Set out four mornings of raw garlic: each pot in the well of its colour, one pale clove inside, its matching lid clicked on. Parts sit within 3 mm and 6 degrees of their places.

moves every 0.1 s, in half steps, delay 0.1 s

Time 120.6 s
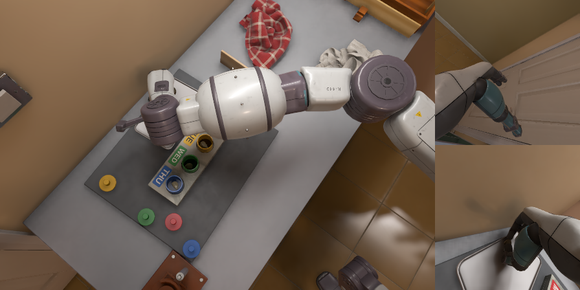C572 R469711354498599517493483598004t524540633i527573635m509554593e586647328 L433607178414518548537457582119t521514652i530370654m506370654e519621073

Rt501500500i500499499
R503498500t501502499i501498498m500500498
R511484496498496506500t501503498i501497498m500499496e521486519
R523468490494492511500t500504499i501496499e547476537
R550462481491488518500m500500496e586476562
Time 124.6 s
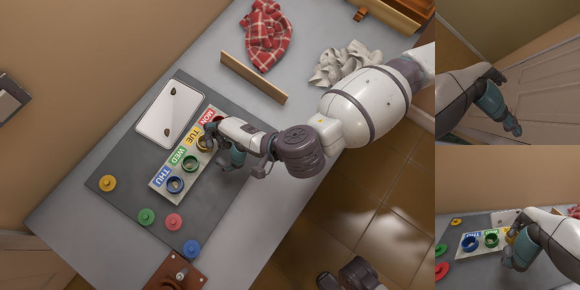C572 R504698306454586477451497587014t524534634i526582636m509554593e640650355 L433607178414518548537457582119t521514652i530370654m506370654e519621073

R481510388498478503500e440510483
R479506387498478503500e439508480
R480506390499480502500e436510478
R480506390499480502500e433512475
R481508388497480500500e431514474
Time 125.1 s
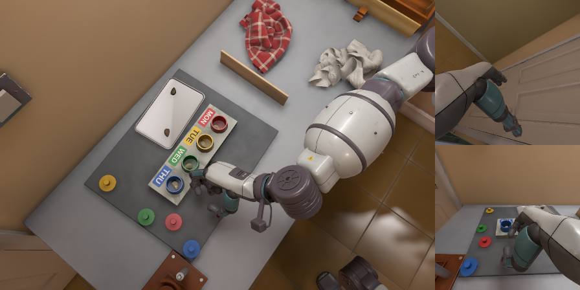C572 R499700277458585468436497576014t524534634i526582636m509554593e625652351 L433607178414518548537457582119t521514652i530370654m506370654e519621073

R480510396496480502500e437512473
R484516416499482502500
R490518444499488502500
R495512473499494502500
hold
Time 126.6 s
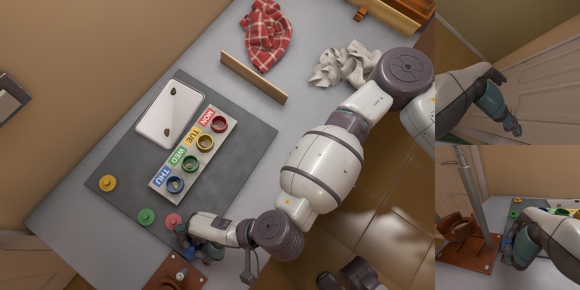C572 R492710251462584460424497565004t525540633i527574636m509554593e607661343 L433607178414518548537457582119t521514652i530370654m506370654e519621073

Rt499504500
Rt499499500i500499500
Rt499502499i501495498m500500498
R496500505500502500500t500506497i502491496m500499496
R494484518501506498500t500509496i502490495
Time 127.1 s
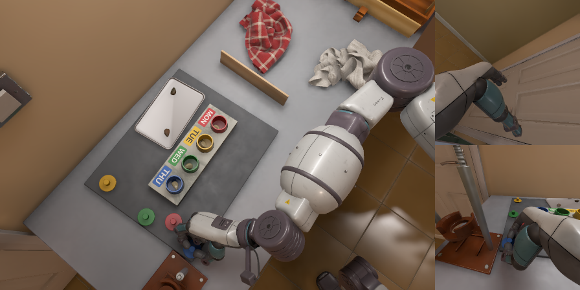C572 R492711251462584460424497565002t525542633i527574635m509554592e607661343 L433607178414518548537457582119t521514652i530370654m506370654e519621073

R488466539500510500500t500508497i501492496m500500496
R479456565502514501500t500505499i500494498m500500496e519466515
R476458586500516500500t500503500i500496499m500500496e525466514
R472462595500518500500m500500496e526470515
R469466598500518500500i501496498m500500496e524476511
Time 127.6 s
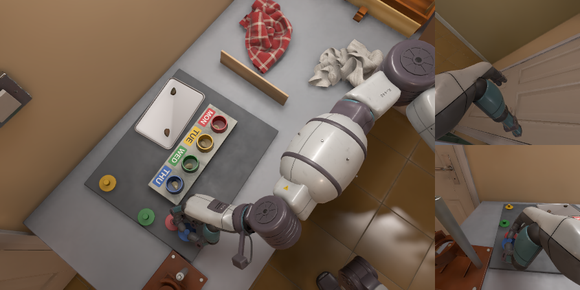C572 R488703263459584464430497572000t524542633i527573635m509554586e610656345 L433607178414518548537457582119t521514652i530370654m506370654e519621073

R471472599500518500500m500500496e521480512
R471474592502516501500m500501497e518482509
R479496572502514501500m500501498e509496505
R485506549502510501500m500502498
R494512523500506500500
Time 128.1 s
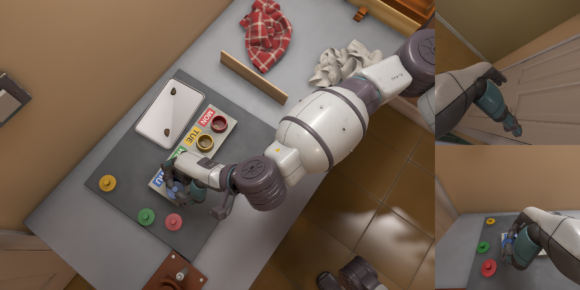C572 R481697287454584470441497581001t524542633i527573635m509555580e616651347 L433607178414518548537457582119t521514652i530370654m506370654e519621073

hold
hold
hold
Rt501503499
hold
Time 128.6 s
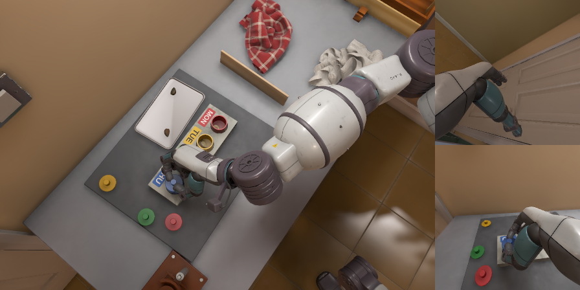C572 R480698290453584471444497582002t524542633i527573635m509556579e616652348 L433607178414518548537457582119t521514652i530370654m506370654e519622073

R500502500
R499506502501502498500
R500514503
R500522500
R500528500
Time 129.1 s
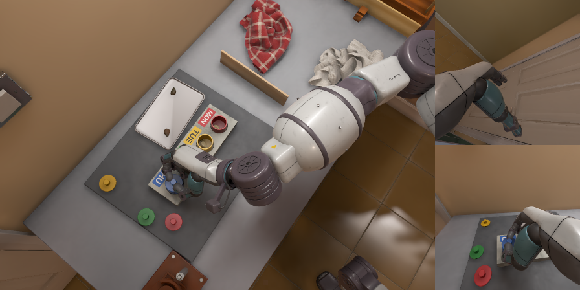C572 R480699290454584472444497583002t525542633i527573635m509556579e615653347 L433607178414518548537457582119t521514652i530370654m506370654e519622073

R500530500
R500542500t500504499i501495498e503522500
R499552502t499506498i501494497e501524498
R497552500i500492497e498522499
R497552500500500497500t498507499i501491498
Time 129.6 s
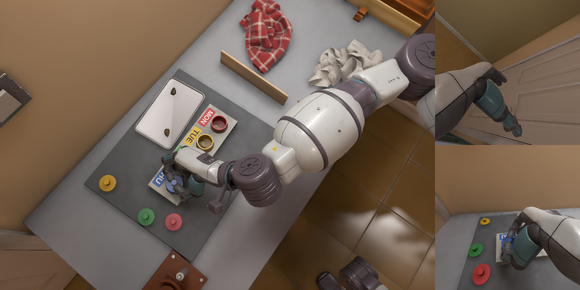C572 R480701290453584472444496583002t528543631i528574634m509556579e616655347 L434607178414517548537457582119t521514652i530370654m506370654e519621073

Rt498508499i501490498
Ri501490497
hold
R497538500
R497522500
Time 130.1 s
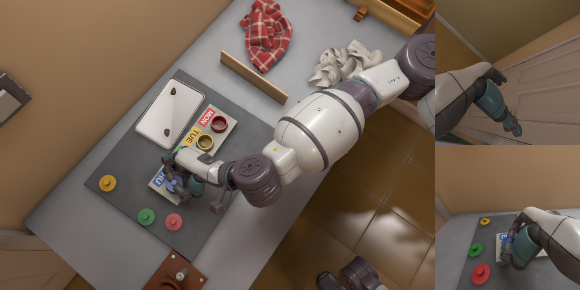C572 R480702290452584473444495583002t528543630i527574633m509556579e616655347 L434607177414517548538457582119t521514652i530370654m506370654e519621073

R497504500e498496499
R497490500e500486500
R498486499
R498488499t499507497i501492496
Rt500503499i501495498
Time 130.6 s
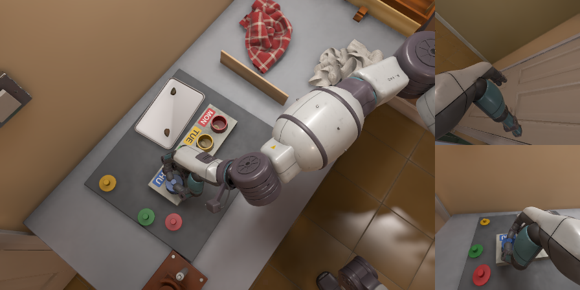C572 R480700290454584472444497583001t526543632i527573635m509556579e616653347 L433607178414518548537457582119t521514652i530370654m506370654e519621073

Ri501496498
R500500500
hold
Rt500502499i500497498
R500506500t500501500i500499500
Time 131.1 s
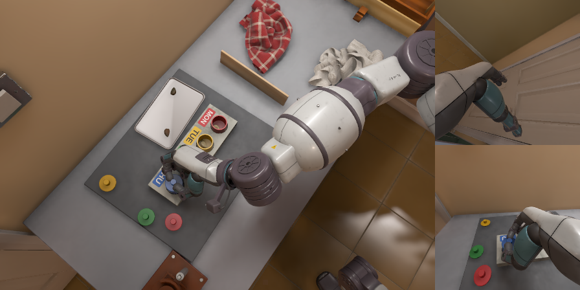C572 R480699290454584472444496583002t525543632i527574635m509556579e616653347 L433607178414518548537457582119t521514652i530370654m506370654e519621073

R499510502t500499500i500501500
R499510502
Rt500499500i500501500
Rt500499500
Rt500496500i500503500
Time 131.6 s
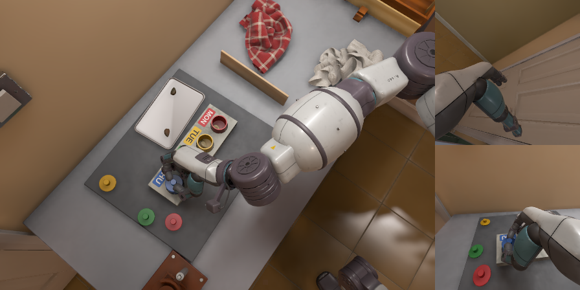C572 R480701290454584472444496583004t525542632i527575636m509556579e616654347 L433607178414518548537457582119t521514652i530370654m506370654e519621073

Rt500492501i499507500m500499504
Rt499490501m500500507
Rt499492501m500500507
R498494496500498500500t499494501m500500507
R493478489500496500500i500501500m500499506
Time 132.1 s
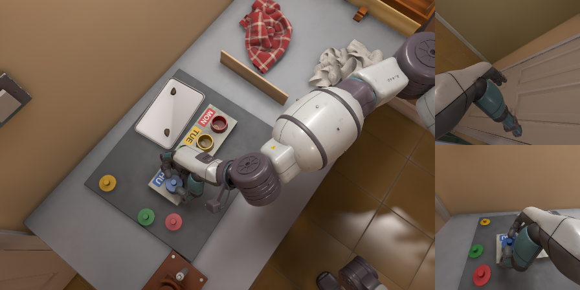C572 R480701290454584472444496583016t525533633i526582636m509555585e616654347 L433607178414518548537457582119t521514652i530370654m506370654e519621073

R480468477499492502500t499501500m500499506e485482493
R463478453499488502500t500502499i500499499e461486482
R448500434499484502500t500501500i500500499e447502474
R442522424499482502500t500503500e438518466
R448532436499484502500t500502500i500498500m500500499e448524469
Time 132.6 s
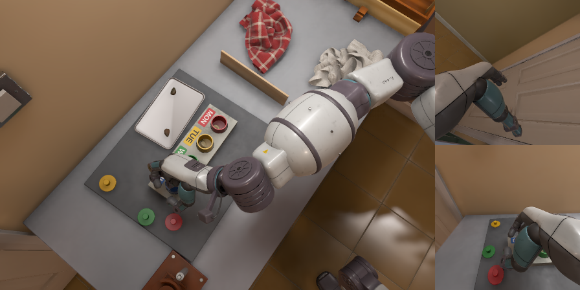C572 R473696281456584468437497578017t524532633i526582635m509554593e608652344 L434607178414518548537457582119t521514652i530370654m506370654e519621073

R466540456498488503500t501504499i501496499m500500496e466530478
R481534475498492503500t501500500i500500501m499500500
R493520492t500500501m500500502
Rt499500501
Rm500500501
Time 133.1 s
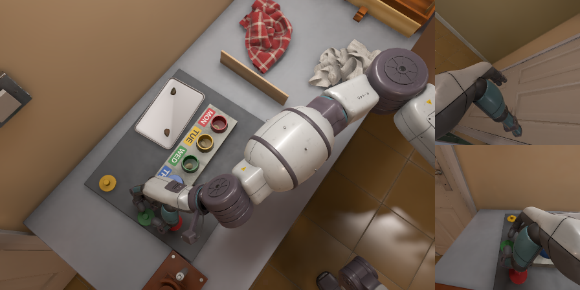C572 R465704271458583463430497571014t525534633i526581635m508554592e600657339 L433607178414518548537457582119t521514652i530370654m506370654e519621073

hold
R497504498t500503500i500497500
R488516496t500505500i500495500
R482528494i500495500
R487536497i501495500e487520490
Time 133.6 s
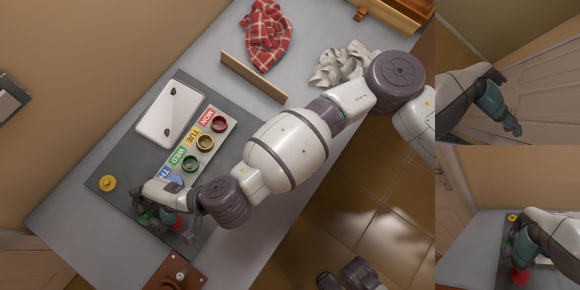C572 R463706270458583462430497571008t524538634i526578636m508554593e600658338 L433607178414518548537457582119t521514652i530370654m506370654e519621073

R496532499502500501500i501495500e494514495
R500518500t500502500i501495500
Rt500503500i501495500
Rt500503500i500500499
Rt499500500i500498499
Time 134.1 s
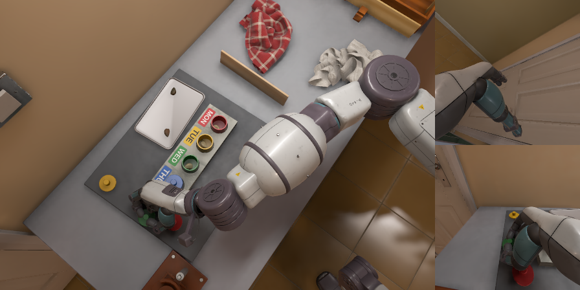C572 R462710270457583463430496571002t525541633i527572636m508554593e598661337 L434607178414518548537457582119t521514652i530370654m506370654e519621073

Rt500503498i501494497m500500497
Rt500507497i502490495m500499496
R500494500500502500500t500509496i502490495m500500496
R500470500500506500500i501490495m500500496
R503440505500508500500i501491496m500500496e499464502
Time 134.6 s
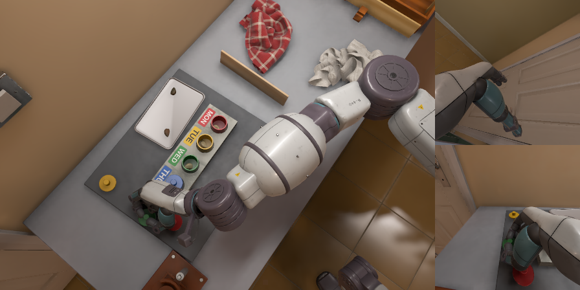C572 R462710270457583463431497572000t525542632i528571635m508554589e598661337 L433607178414518548537457582119t521514652i530370654m506370654e519621073

R515416520501510498500t501505499i501494498m500500496e510446510
R532414540501514498500t501504499i501495498m500500496e530446521
R552440564500514500500m500500496e552464534
R564468581500514500500t500505498i500494497m500500496e574480542
R569492590500514500500t501506497i501493496e581494543
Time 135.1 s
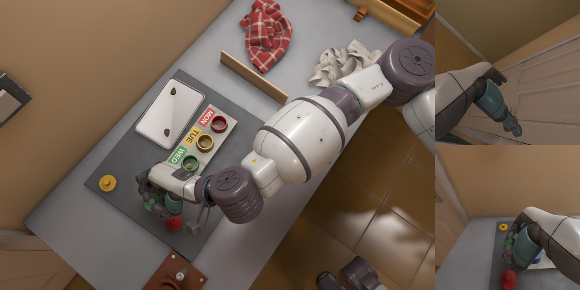C572 R470692280454583468439496579001t525542633i527571636m508554582e604651341 L433607178414518549537457582119t521514652i530370654m506370654e520621073

R569498590500514500500t501508497i502492496m500501498e588496541
R571508588501514498500i502491495e586502537
R562514579501514498500i501492496m500502498e578508530
R545532556498510499500t501508497i501491495e554518519
R525536533498506499500t501509496i502490495e533518510
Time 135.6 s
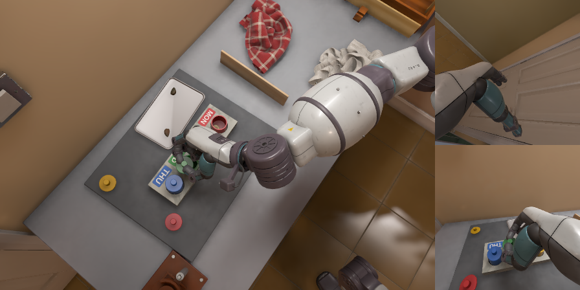C572 R487693302450583475449496586002t525542633i527571635m508556579e625651351 L434607178414518549538457582119t521514652i530370654m506370654e520621073

R509524515t501507497i502492496
R500506503t501504499i501495498
Rt500503499
hold
R500500500500502500500
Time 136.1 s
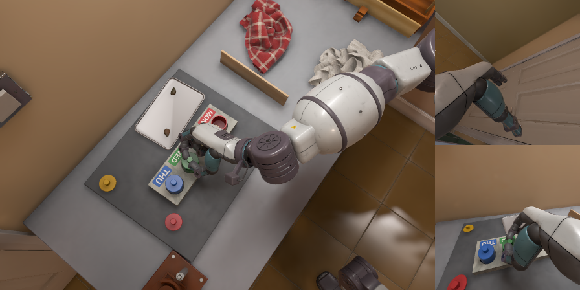C572 R489698304450583475451496587002t525541633i527571636m508556578e629653352 L433607178414518548537457582119t521514652i530370654m506370654e519621073

R498504499
R497510498
R498520499
R500526500
R500530500
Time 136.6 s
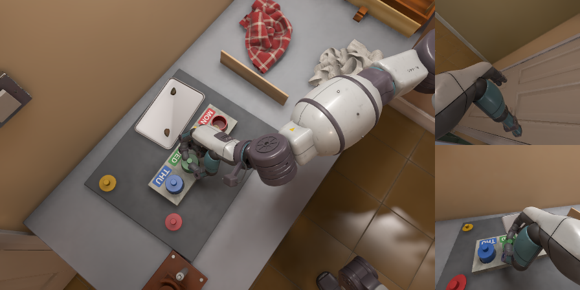C572 R489700304450583475452497587002t525541633i527571636m508556578e628655352 L433607178414518548537457582119t521514652i530370654m506370654e519621073

R500536500t501505499e498514499
R500546500t500506499i501493497
R498552499t499507498i501492496
R498550499t499508498i501491496
Rt498508498i501490496
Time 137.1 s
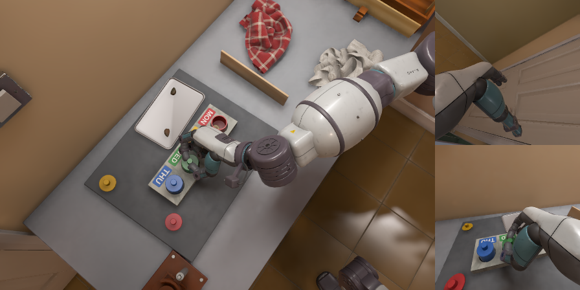C572 R489701304448582476451495587002t527542630i528572634m508556578e629656352 L434607177414517548538457582119t521514652i530370654m506370654e519621073

Rt498508499
hold
R499542502
R499526502
R497510500500502497500
R497494500e497490500
R498484499e497482500
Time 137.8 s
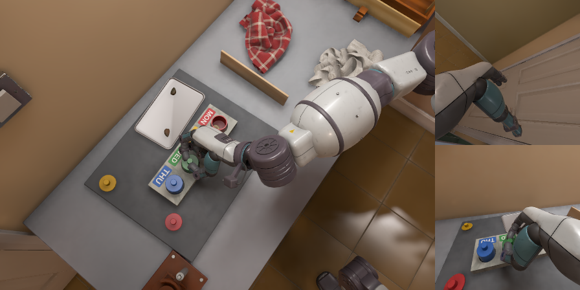C572 R489701304449583476452496588002t526542631i527571635m508556578e628656352 L433607178414518548537457582119t521514652i530370654m506370654e519621073

R500484500t500509497i502490495
Rt501507498i502492496
Rt501503499i501495498
hold
hold
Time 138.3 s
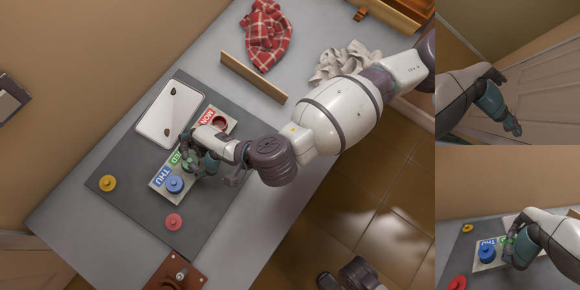C572 R489699304449583476452496588002t525542632i528571636m508556578e628654352 L433607178414518548537457582119t521514652i530370654m506370654e519621073

hold
R500506500t500502499i500497499
R498512499t500501500i500499500
R498512499t500499500i500501500
hold
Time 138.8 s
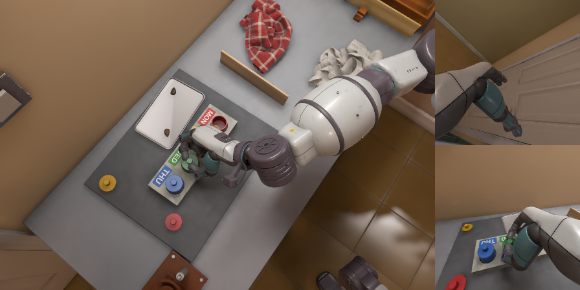C572 R488700304449583476452496588003t525541633i527572636m508556578e628655352 L433607178414518548537457582119t521514652i530370654m506370654e519621073

Rt500499500i500501500
Rt500499500i500501500
Rt500495500i500505499
Rt500490502i499510499m500499506
Rt500492501i499508499m500499507
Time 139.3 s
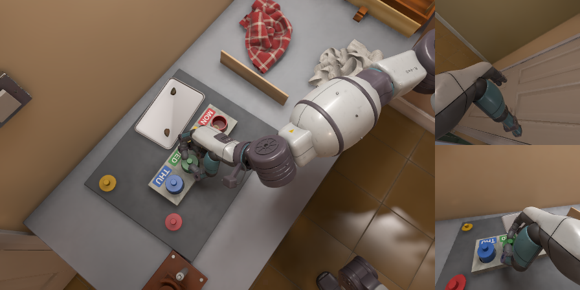C572 R488700304449583476452496588009t525537632i527576635m508556578e628655352 L433607178414518548537457582119t521514652i530370654m506370654e519621073

Rt499495501i499504500m500500507
R494486501500498500500t499497500m500500507
R487464497t499500500m500499508
R461456492500496500500i500499500e466472488
R426468480500496500500t500504499i500497499m500499500e434478477
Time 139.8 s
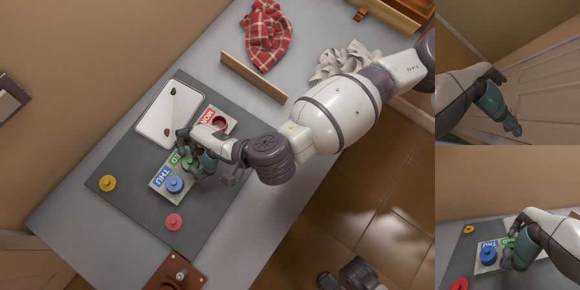C572 R487696304450583475451496587017t524531633i526582635m508554591e627654352 L433607178414518548537457582119t521514652i530370654m506370654e519621073

R402492476499494502500t500503500i499500500m500500501e419492467
R393514472499494502500i500501500m500500501e410508460
R393524474499496502500e411516455
R394526473499496502500e413522452
R396524474500496503500e418520449
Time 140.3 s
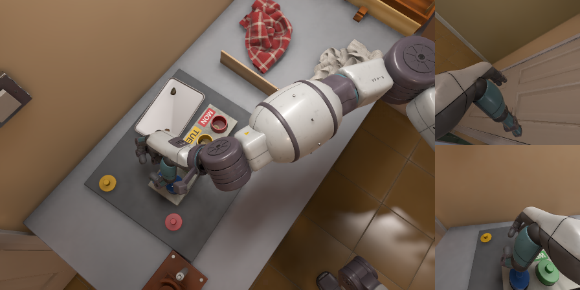C572 R461697297451583472447497585014t524535633i526582635m508554593e607652343 L433607178414518548537457582119t521514652i530370654m506370654e519621074

R396528474500496503500e419520444
R409530477500496503500e431522449
R432532483500496503500e448522459
R461524492
hold
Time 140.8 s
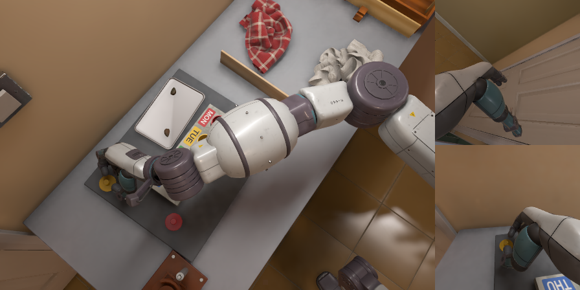C572 R439704291452582470443497582014t524535633i526582635m508554593e588657330 L433607178414518548537457582119t521514652i530370654m506370654e519621074

R497502500
hold
hold
hold
R493514499t500501500i500498500
R484524498t500504500i500495500
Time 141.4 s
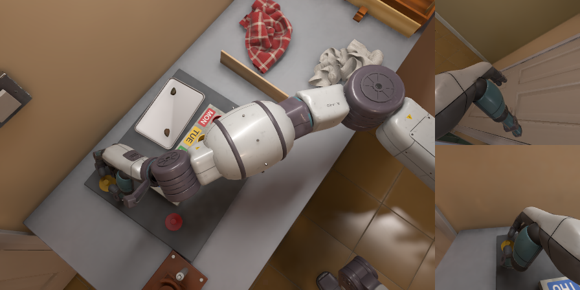C572 R438704291451582470443497582014t524535633i526582635m508554593e587658329 L433607178414518548537457582119t521514652i530370654m506370654e519621073

R484534498
R493532499500502500500t500503500i501495500
R500522500t500502500i501495500
Ri501495500
Rt499502500i499501500
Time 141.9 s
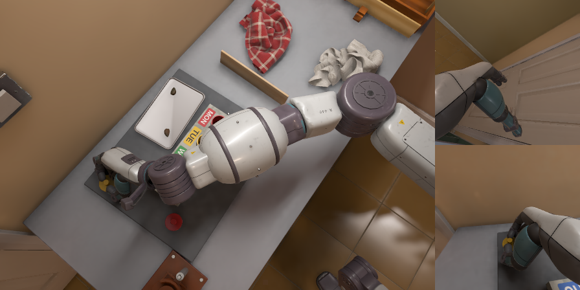C572 R436710291451582470444497583006t525539633i527576635m508554593e585662327 L433607178414518548537457582119t521514652i530370654m506370654e519621073

Rt499503500i499502500
Rt499503500
Rt499503501
R500502503t499504501
R512488507t499499500e510486510
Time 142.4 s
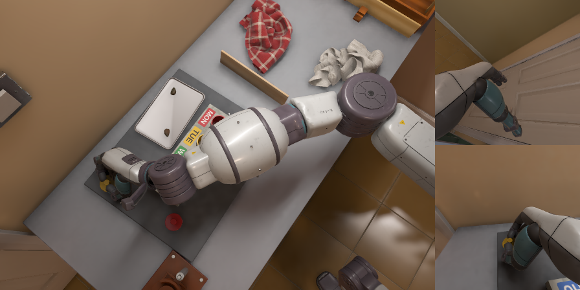C572 R436710291451582470444497583003t525543633i526576635m508554593e585662327 L433607178414518548537457582119t521514652i530370654m506370654e519621073

R527474514500504500500t500502498i501496498m500500499e521476522
R556462523500506500500t501505497i502492497m500499496e543474539
R580464535500506500500t501504498i501494498e563480552
R593466540500506500500t501505498m500500496e581480559
R595472541500506500500t501506497i501495497m500500496e582482554
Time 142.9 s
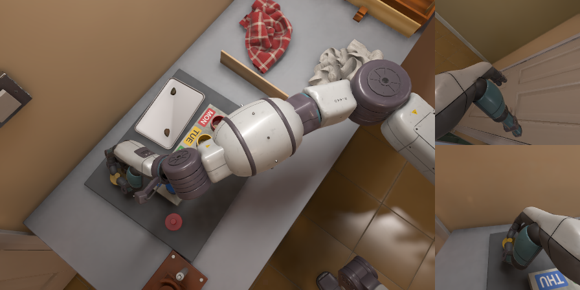C572 R446704296450582472447496585000t525544632i527574635m509553590e593658334 L433607178414518549538457582119t521514652i530370654m506370654e519621073

R593472540498506499500t501507497i501494497m500500496e585482551
R594474538498506499500t501508497i501493497m500500496e581484546
R594472538500506497500i501492496m500500496e584482543
R593472540500506497500t501509497i502491496m500500496e584482538
R593472540498506499500m500500496e585480534
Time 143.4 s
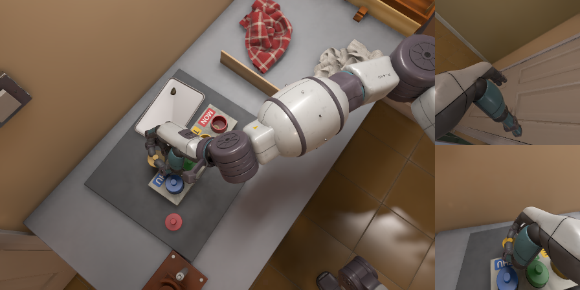C572 R470697306448582475452496588000t525544632i527574635m509554583e615654347 L433607178414518549538457582119t521514652i530370654m506370654e520621073

R594474538500506500500e588482531
R594486538501506498500m500502498e592490529
R590502538500506497500e588500524
R563524527498506499500e560512514
R533536516
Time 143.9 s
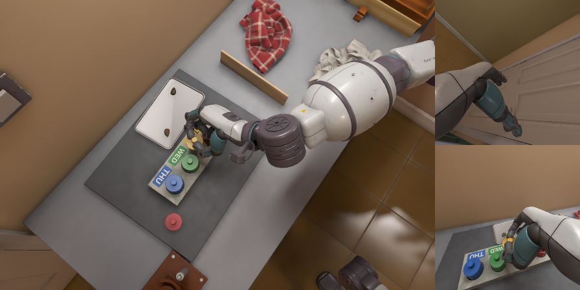C572 R494693316446582478458496590000t525545632i528574635m509555579e637651355 L433607178414518549538457582119t521514652i530370654m506370654e520621073

R511532506
Rt501505498i500493497
Rt501503499i500496498
hold
hold
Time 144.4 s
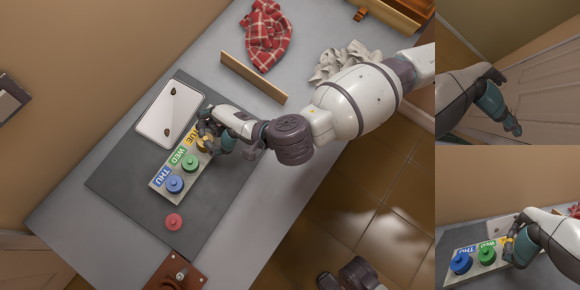C572 R498698318446582479459496591000t525544633i527574635m509556579e642655356 L433607178414518548537457582119t521514652i530370654m506370654e519621073

R500512500501500498500
R500524500
R500532500
R500532500e498512499
R500540500i500495499
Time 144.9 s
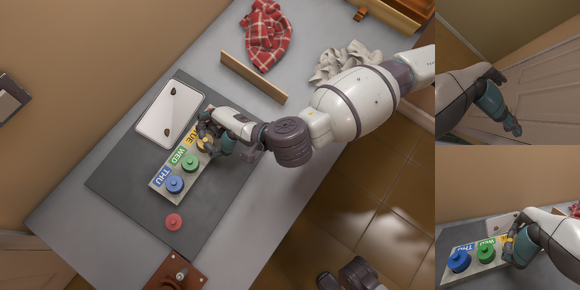C572 R499701318447582479459496591000t526544632i527575635m509556579e642656356 L433607178414518548537457582119t521514652i530370654m506370654e519621073

R500550500t498505499i500493498
R500552500t499506498i501492497
Rt498507498i501491497
Rt498507498i501490497
Rt497508498i501489497
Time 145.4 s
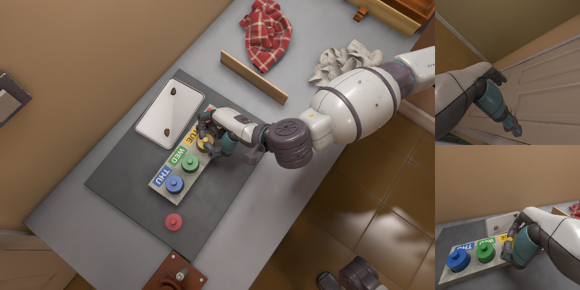C572 R499702318446582480459495591000t528545630i527575633m509556579e642657356 L434607177414518548537457582119t521514652i530370654m506370654e519621073

R500546500
R500532500
R499514502
R499498502e500490500
R500486500e500484500
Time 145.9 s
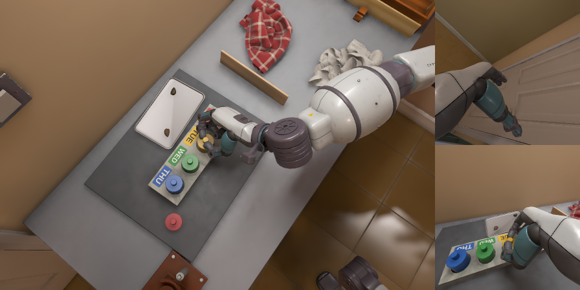C572 R499701318447582480459496591000t527545631i527575634m509556579e642657355 L433607178414518548537457582119t521514652i530370654m506370654e519621073

R500484500
Rt500508497i501492496
R500496500t501504499i501495498
Rt501503499i501496498
hold
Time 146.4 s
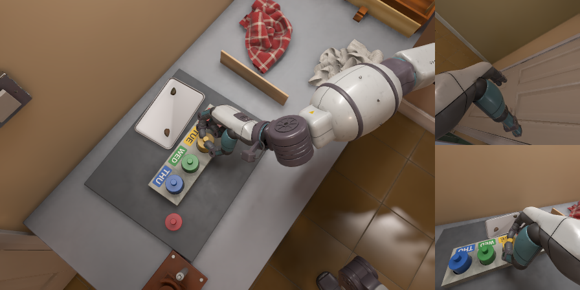C572 R499699318447582479459496591000t525544632i527574635m509556579e642655355 L433607178414518548537457582119t521514652i530370654m506370654e519621073

hold
R500506500t500503499i500497499
R499512502t500501500i500499500
Rt500499500i500501500
hold
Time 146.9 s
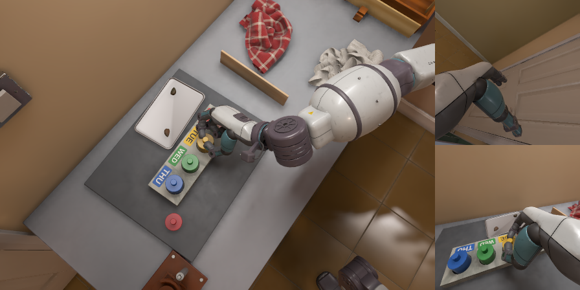C572 R498700318447582479459496591002t525543633i527575636m509556579e642655355 L433607178414518548537457582119t521514652i530370654m506370654e519621073

Rt500499500
Rt500499500i500501500
Rt500496500i500503500
Rt500491502i499507499m500499505
Rt499493500m500498509
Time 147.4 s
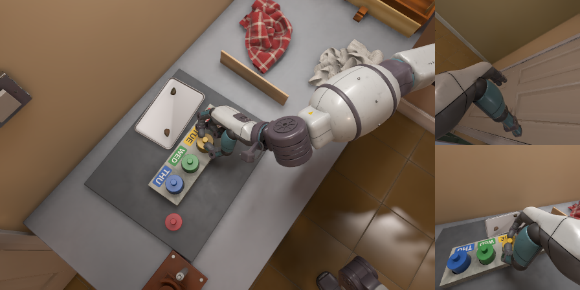C572 R498700318447582479459496591007t525540633i527578636m509556579e642656355 L433607178414518548537457582119t521514652i530370654m506370654e519621073

Rt499496501i499503500m500498509
Rt499498499m500500507
Rt500499500m500501505
R500492497500496500500t500499500
R498472493500490500500m500500502
